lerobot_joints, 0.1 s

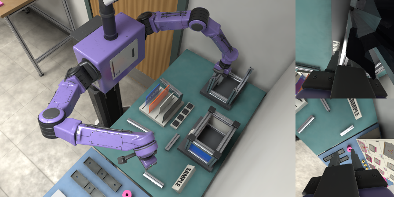R joints 129 55 58 91 -34 -110 -6, 531 -328 297, 0 0 -100, 95 -32 0, 38. L joints 118 15 -24 82 55 -59 52, 502 425 51, 0 -28 -96, 100 1 0, 38. Torso joints 824. Base. Camera 712 -550 1239, -33 42 -84, 78 63 1
{"right_j1.pos": 128.5, "right_j2.pos": 55.3, "right_j3.pos": 57.7, "right_j4.pos": 90.9, "right_j5.pos": -33.8, "right_j6.pos": -109.8, "right_j7.pos": -6.4, "right_grip.pos": 40, "left_j1.pos": 118.3, "left_j2.pos": 15.0, "left_j3.pos": -24.2, "left_j4.pos": 82.1, "left_j5.pos": 54.6, "left_j6.pos": -59.2, "left_j7.pos": 52.3, "left_grip.pos": 40, "t1.pos": 823.7, "forward.pos": 0.0, "left.pos": 0.0, "turn_left.pos": 0.0}

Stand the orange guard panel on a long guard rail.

{"right_j1.pos": 128.6, "right_j2.pos": 55.5, "right_j3.pos": 57.7, "right_j4.pos": 91.0, "right_j5.pos": -33.8, "right_j6.pos": -109.8, "right_j7.pos": -6.4, "right_grip.pos": 40, "left_j1.pos": 123.8, "left_j2.pos": 13.6, "left_j3.pos": -26.0, "left_j4.pos": 84.9, "left_j5.pos": 53.7, "left_j6.pos": -62.1, "left_j7.pos": 54.7, "left_grip.pos": 40, "t1.pos": 823.8, "forward.pos": 0.0, "left.pos": 0.0, "turn_left.pos": 0.0}
